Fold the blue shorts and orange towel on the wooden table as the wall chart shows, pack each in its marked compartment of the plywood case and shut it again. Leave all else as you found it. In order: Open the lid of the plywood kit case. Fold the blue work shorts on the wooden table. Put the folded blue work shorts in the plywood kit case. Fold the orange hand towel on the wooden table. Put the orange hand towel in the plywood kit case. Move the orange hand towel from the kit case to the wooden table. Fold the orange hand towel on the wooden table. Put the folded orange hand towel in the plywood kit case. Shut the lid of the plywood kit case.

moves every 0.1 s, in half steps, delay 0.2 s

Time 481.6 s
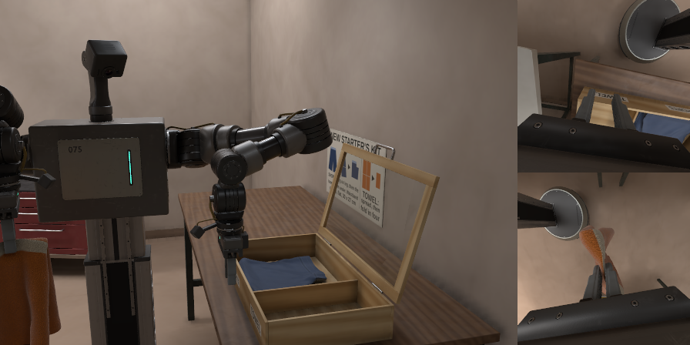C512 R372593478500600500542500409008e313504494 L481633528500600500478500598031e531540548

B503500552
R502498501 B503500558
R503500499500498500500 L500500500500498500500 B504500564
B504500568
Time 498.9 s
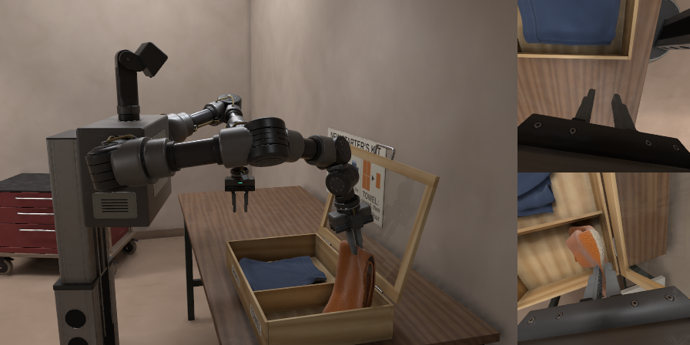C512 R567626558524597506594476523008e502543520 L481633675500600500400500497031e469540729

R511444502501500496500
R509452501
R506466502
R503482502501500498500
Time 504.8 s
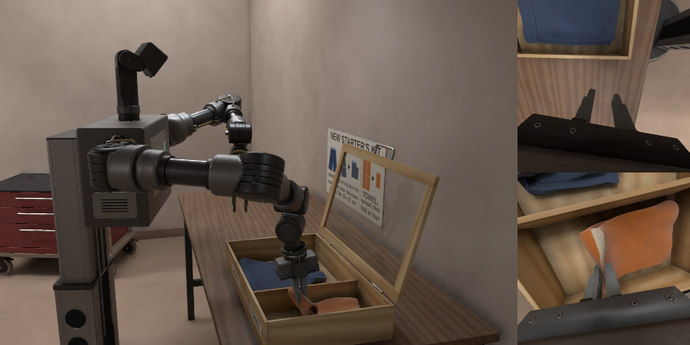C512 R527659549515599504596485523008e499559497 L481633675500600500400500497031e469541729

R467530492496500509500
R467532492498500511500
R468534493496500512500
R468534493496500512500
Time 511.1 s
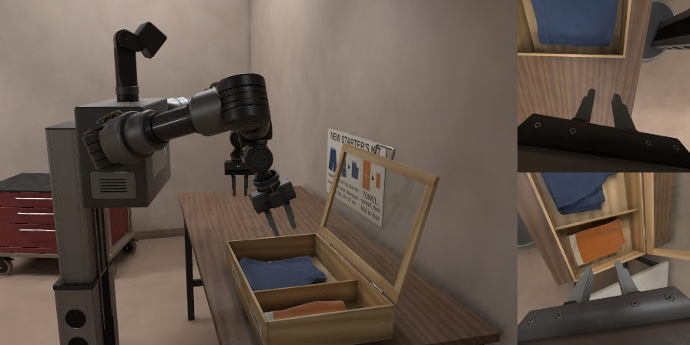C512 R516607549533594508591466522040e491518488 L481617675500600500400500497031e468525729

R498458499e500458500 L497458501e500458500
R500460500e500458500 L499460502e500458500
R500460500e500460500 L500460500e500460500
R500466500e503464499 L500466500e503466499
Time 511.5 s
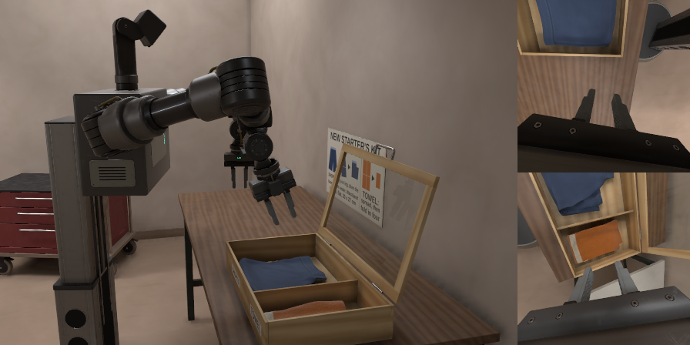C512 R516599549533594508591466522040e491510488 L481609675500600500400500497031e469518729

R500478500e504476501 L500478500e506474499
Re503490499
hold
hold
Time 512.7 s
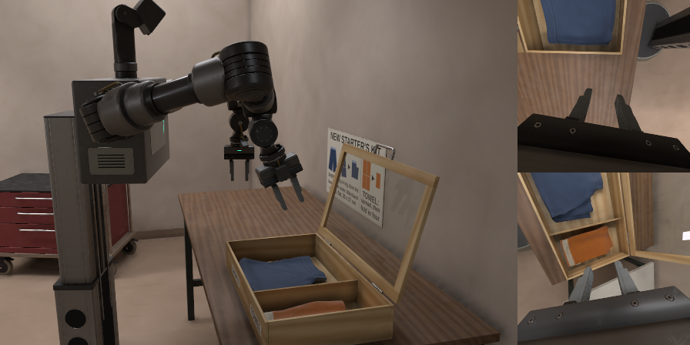C512 R523590554539592511589460522040e492503491 L481604677500600500400500497049e467511731

R573462560509496480500 L498504530
R573462560509496480500e511492537 L498504528500500500508
R574462558510496482500 L498504528
R573462560510498482500 L497506529500500500508
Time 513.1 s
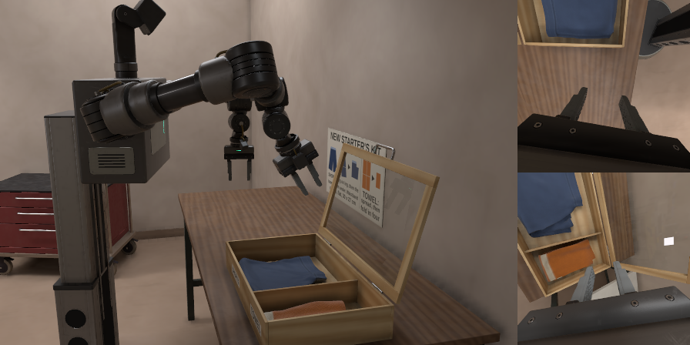C512 R540582569550585518582447521035e496502500 L480605685500600500400500497066e460514737

R572462562508498481500 L498506530
R573462563508496481496 L498504530500500500508
R574462561508496481500 L498504530
R571462559508496481495 L497504529501500498508
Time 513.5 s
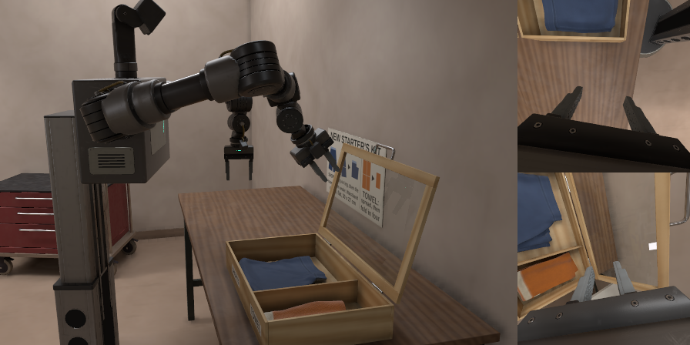C512 R552575579558578522576438520035e497502506 L480606690500600499400500497081e455515740

R573462560509496480500 L497504529
R573462560509496480500 L498504528500500500508
R571462559510498482500 L500504529
R572460562510498482497 L498506530500500500508
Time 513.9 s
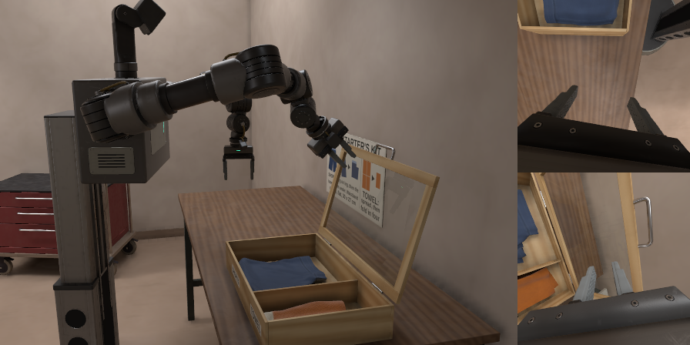C512 R567568592567569529567428518030e500503515 L479607696500600500400500497097e449518743

R572462562508496481500 L498506530
R568464557508496481500 L497504529501500498504
R556468546507498483500 L497502522
R542476534506498487500 L499502516
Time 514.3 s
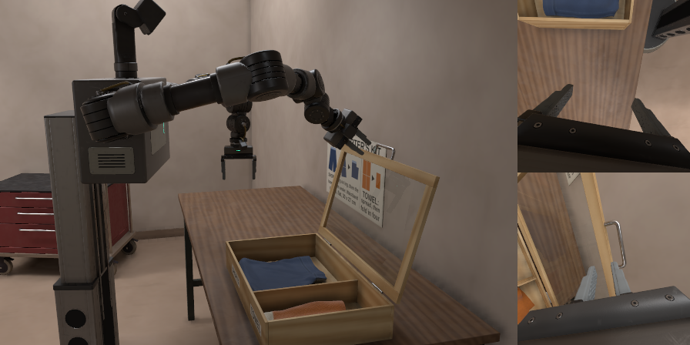C512 R581560604574559534557419515027e501506525 L479608702500600499400500497110e444520746

R522488518
R508496506 L501500503
hold
hold
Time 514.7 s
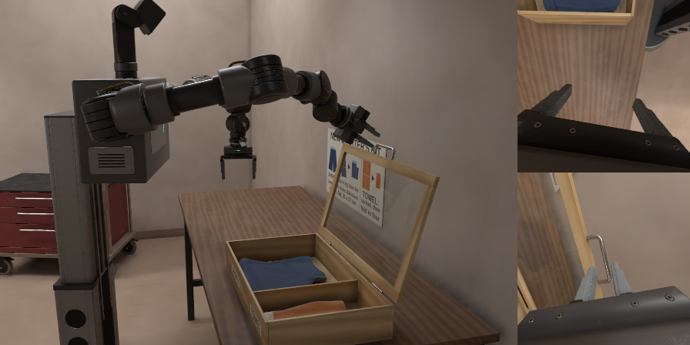C512 R589556610577553536552415513027e502508533 L479608705501600500400501497110e441521748

hold
R508504503
R517510507
R528518512
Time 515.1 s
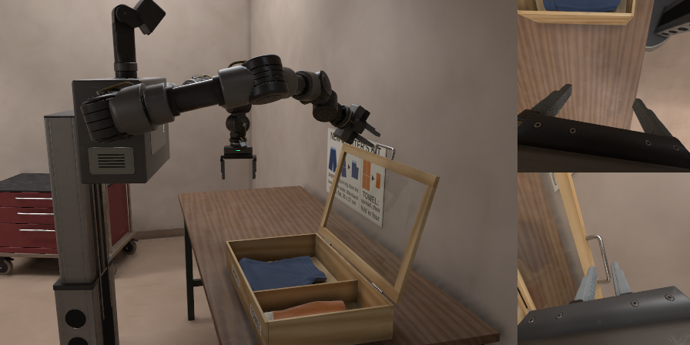C512 R589556610577552536552415512027e502508533 L479608705501600500400501497110e441521748

R533522516
R536524518
R536524518
R531520514
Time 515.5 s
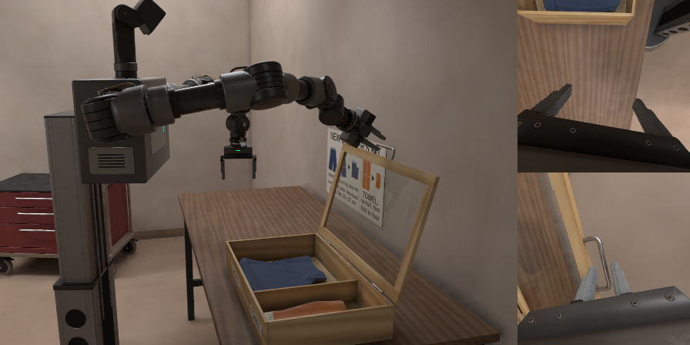C512 R596560613577552536552415512027e502513541 L479608705501600500400501497110e441521748

R522514510
R511506505
hold
hold
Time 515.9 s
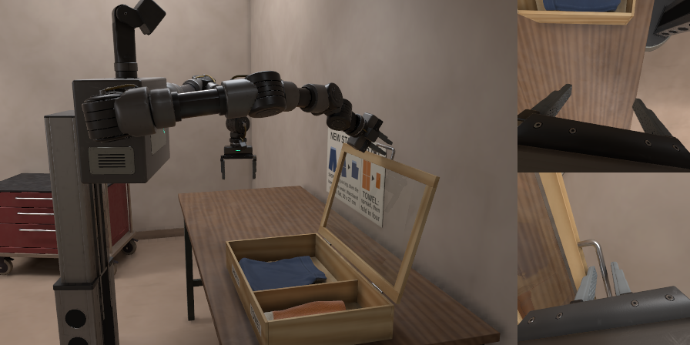C512 R600564616577553537552415513027e502517547 L479608705501600500400501497110e441521748

R498500499
hold
R500500500500500500473
hold
hold
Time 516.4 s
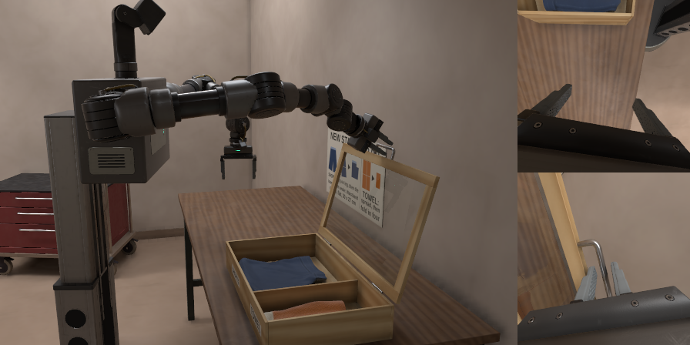C512 R600564616577552537552415512027e502518548 L479608705501600500400501497110e441521748

hold
hold
hold
hold
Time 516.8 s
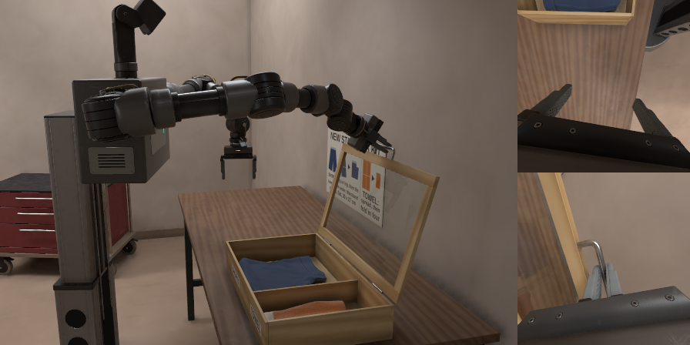C512 R601564616577552537552415512010e502518548 L479608705501600500400501497110e441521748

hold
R492498497
R483496496
R470494491498500503500
R455492488497498505500
R436490483497498508500
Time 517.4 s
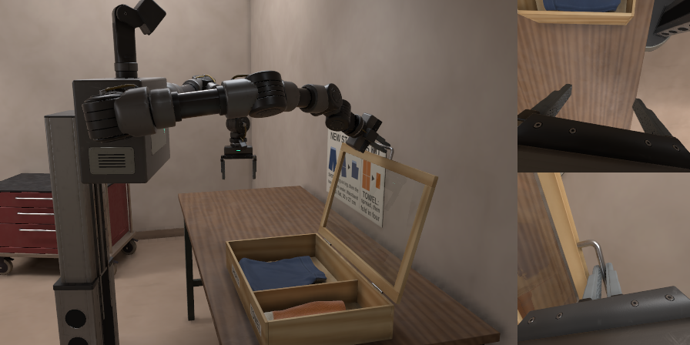C512 R599563616577552537552415512010e502517546 L479608705500600500400500497110e441521748

R422490480497498508500
R415492478496500509500
R415496478495500511500
R413502479495500511500
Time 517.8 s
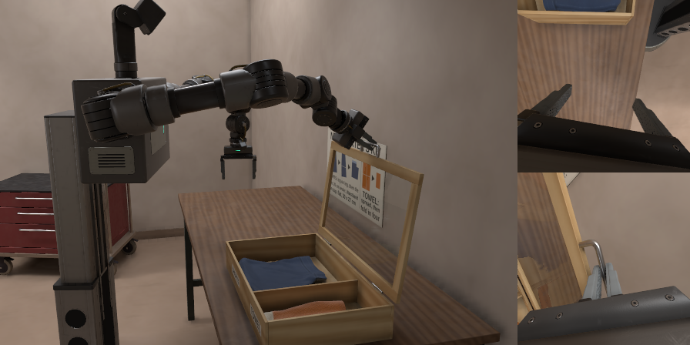C512 R586561612575555536555417512010e502511536 L479608705501600500400501497110e441521748

R414506480496498509500
R413510479496498509500
R415514478495498511500
R415518478495500511500
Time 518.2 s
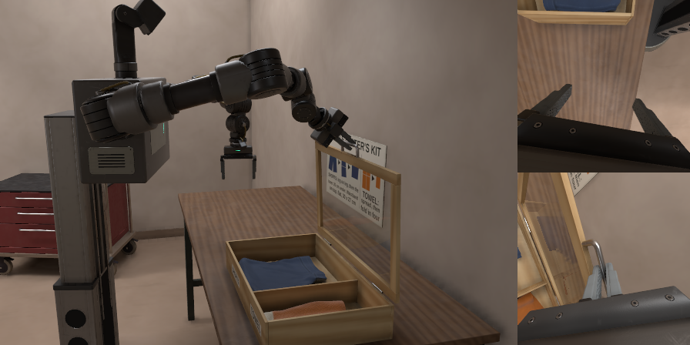C512 R566560608571561535560421514010e501504525 L479608705501600500400501497110e441521748

R417522479495500511500
R420524479495498511500e494482488
R420528479495498511500
R420532479496500509500
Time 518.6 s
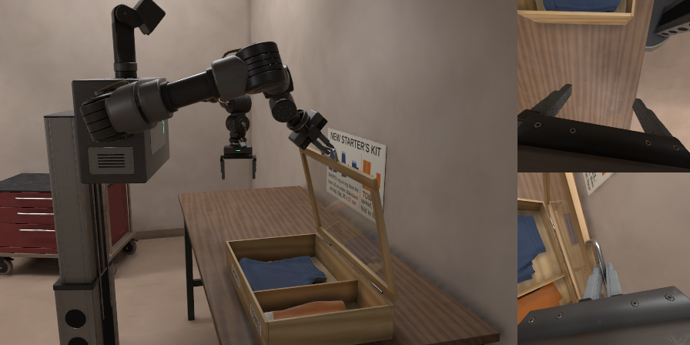C512 R551563604568565534564425515010e500501521 L479608705501600500400501497110e441521748

R420536479496500509500
R423538481495500511500
R426542480495500511500
R426546480496500509500
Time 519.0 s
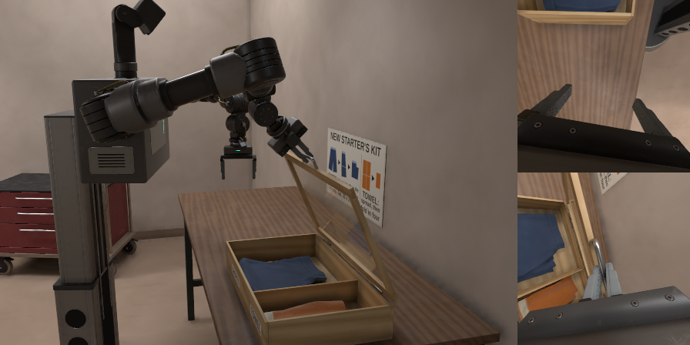C512 R533570600563570533570430516010e499499520 L479608705501600500400501497110e441521748

R428548482498498511500
R430552481498500511500e503506524
R432554482496500509500 Le501492498
R434558483496500509500
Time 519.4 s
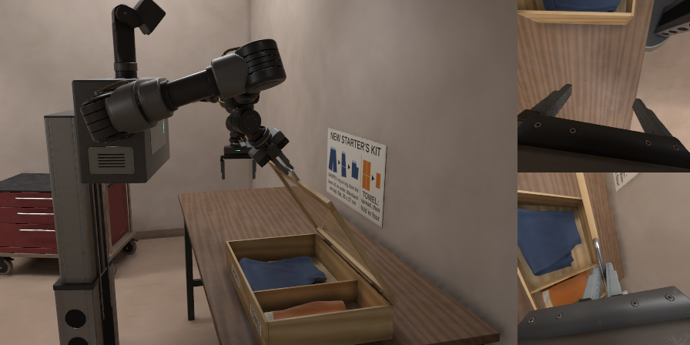C512 R520578597559574533573434517010e499500522 L479608705501600500400501497110e441521748

R436560483496500509500e505508542
R438564484498500511500e501502552
R441566483496500509500
R444568486496500509500
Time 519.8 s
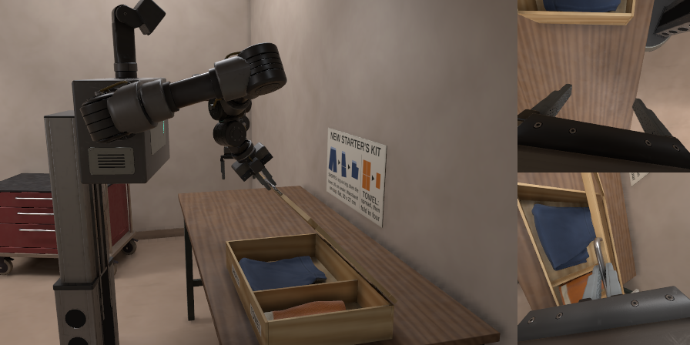C512 R507590593554578531577439519010e500502529 L479608705501600500400501497110e441520747

R447570485496500509500
R451572486499500509500
R453574487499500509500
R456576486498500511500
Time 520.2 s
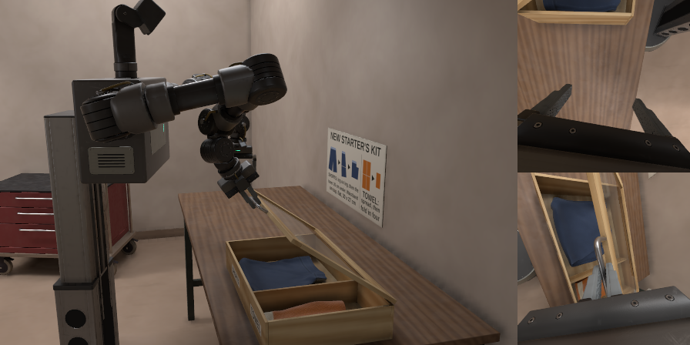C512 R496603591549582530581444520010e501508540 L479608705501600500400501497110e441520747

R460576487496502509500
R464578489497502508500
R468580490499502509500e502580497
R471580492499500509500e502594470
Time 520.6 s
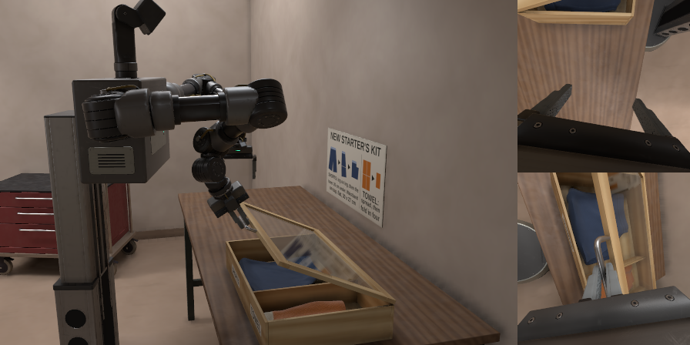C512 R486621588544585528584450521010e503527547 L479608705501600500400501497110e441520747

R474582492499500509500e497602452
R478580492499502509500
R483572493499502509500
R487562494499502509500
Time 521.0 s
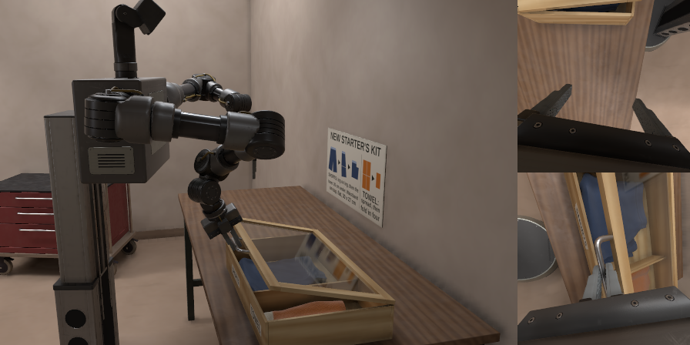C512 R481636587539588527586455522010e502542542 L479608705501600500400501497110e441520747

R491552496
R495538497499502504500
R497526498
R498512496
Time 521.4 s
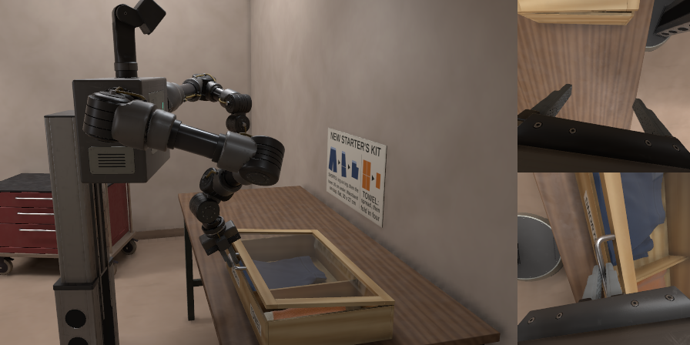C512 R479649586535590526588459522010e500557532 L479608705501600500400501497110e441520747

hold
R499498497
hold
hold
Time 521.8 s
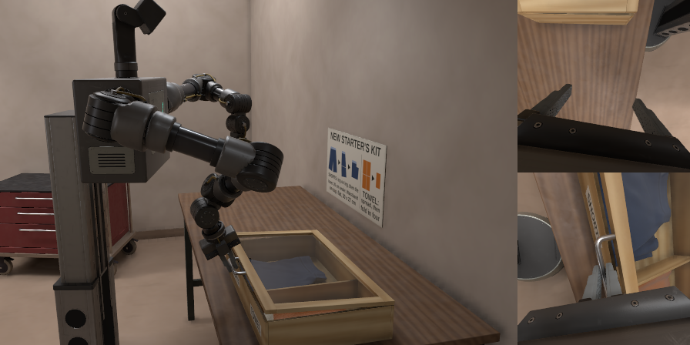C512 R479651586535590526589460522010e499560530 L479608705501600500400501497110e441520747

R499506497501500503500
R498516496
R497522498501502503500
R498520496501502503500e490524479
R498516496e489526473
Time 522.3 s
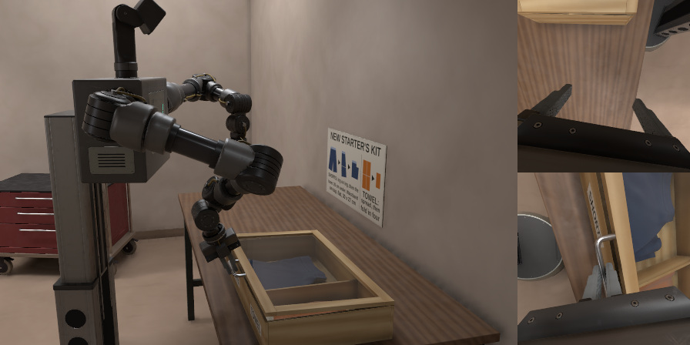C512 R478654586534591526589460522010e499561528 L479608705501600500400501497110e441520747

R499512497501502503500e488526475
R499508497e491516484
R499508497e494510491
hold
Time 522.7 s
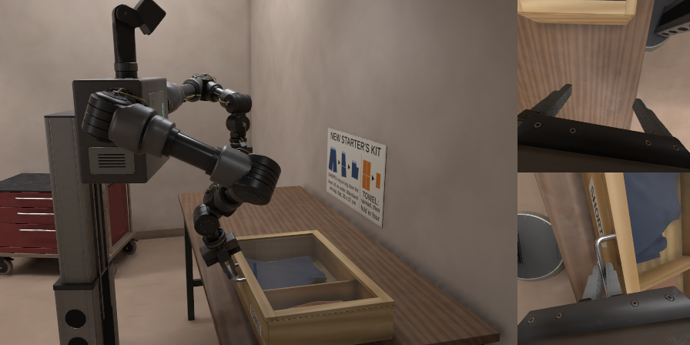C512 R478657586533591526590462522010e497566524 L479608705501600500400501497110e441520747

hold
hold
hold
R499510497499500502516
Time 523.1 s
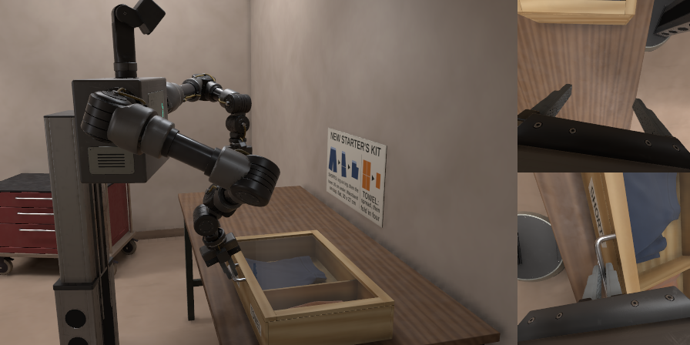C512 R478657586533591526590461522010e496567523 L479608705501600500400501497110e441520747

hold
hold
R500508500501502503500
R500496500
R493482495
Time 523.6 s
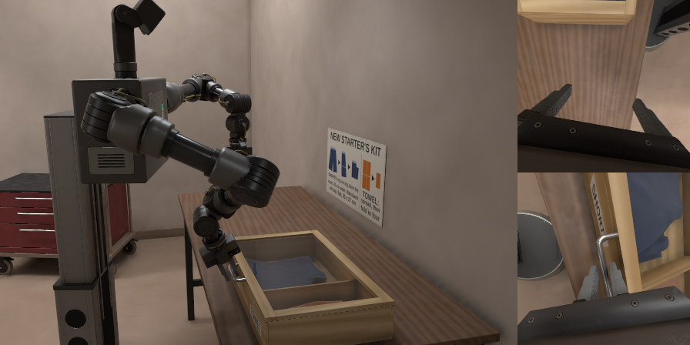C512 R478658586532591525590462522026e496568523 L479608705501600500400501497110e441520747

R487464491
R480442484
R479428474500500500518
R492430455
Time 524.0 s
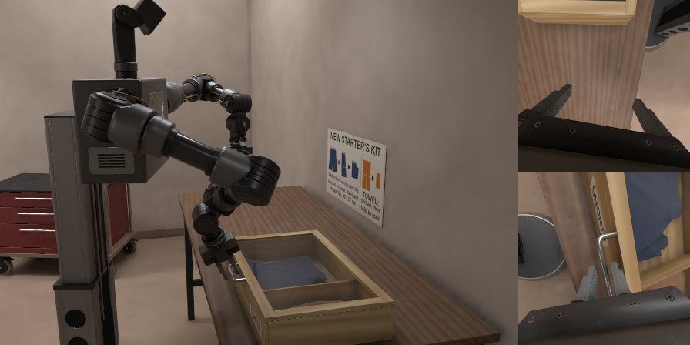C512 R476654585532591526590462522026e498564525 L479608705501600500400501497110e441520747

R508440440498500499537
R518446425
R520450422499500502536
R521452420
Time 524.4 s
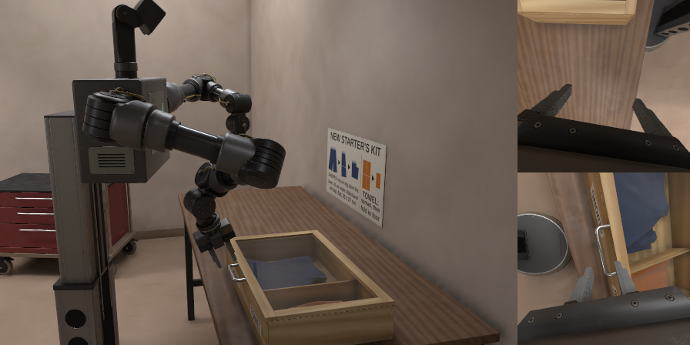C512 R475640575532591526590462522053e501553519 L479608705501600500400501497110e441520747

R520450422500500500526
R519450423
R520452426500500500515e454446376
R516462438e467418411
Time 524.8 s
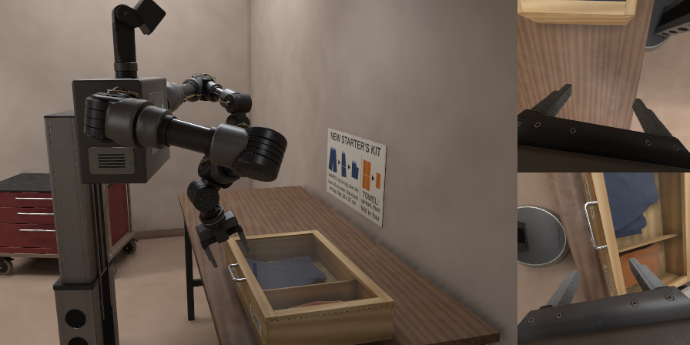C512 R479631561532591526590463522096e498546500 L479608705500600500400500497110e441520747

R512470455e486392461
R509484477e498420492
R506492492e498460499
Re501494498
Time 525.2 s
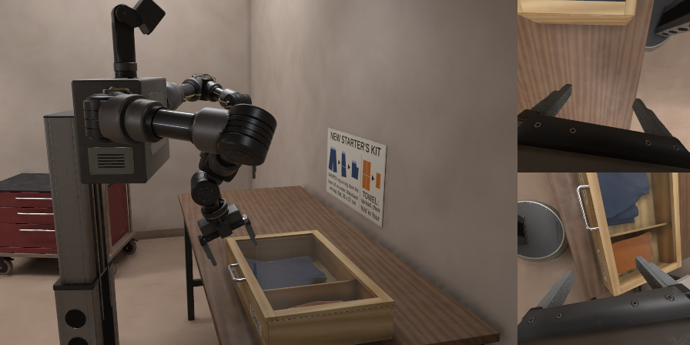C512 R482624549532591526590462522110e493531483 L479608704501600500400501497110e441520747

hold
hold
hold
hold
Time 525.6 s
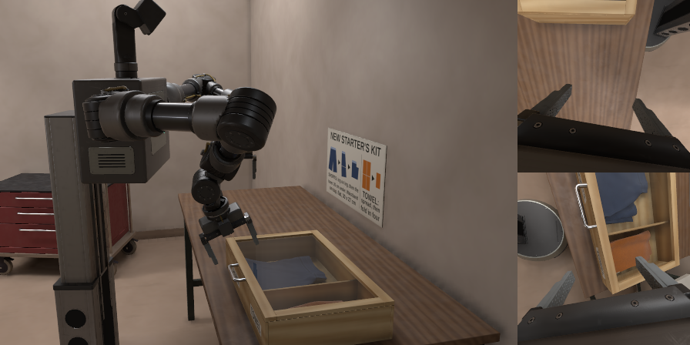C512 R483623548532591526590463522110e492526483 L479608705500600500400500497110e441520747

hold
hold
hold
hold
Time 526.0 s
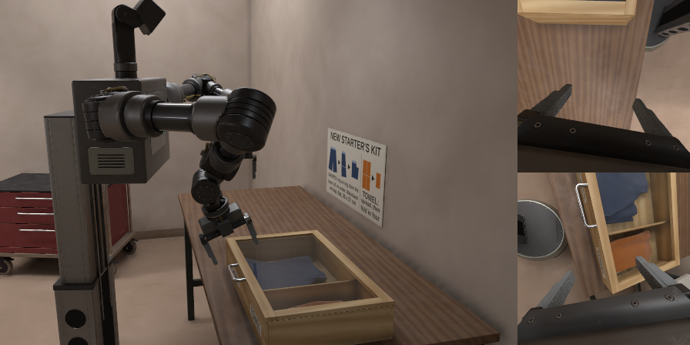C512 R483623548532591526590463522110e492526483 L479608705501600500400501497110e441520747

hold
hold
hold
hold
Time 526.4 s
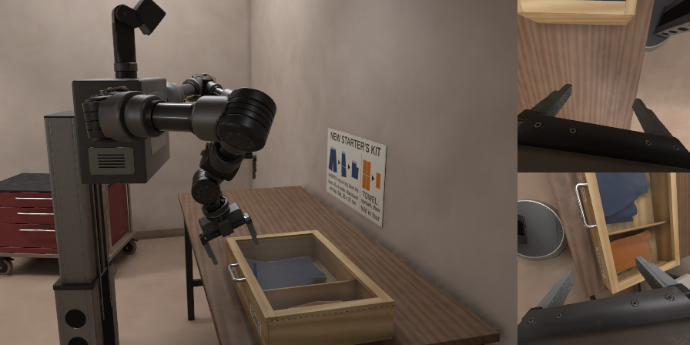C512 R483623548532591526590463522110e492526483 L479608705501600500400501497110e441520747

hold
hold
hold
hold
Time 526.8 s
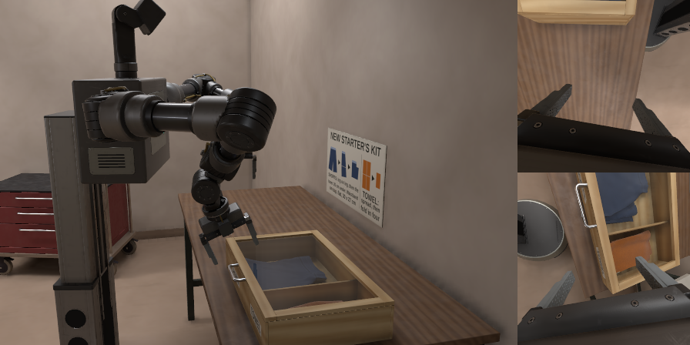C512 R483623548532591526590463522110e492526483 L479608705501600500400501497110e441520747

done
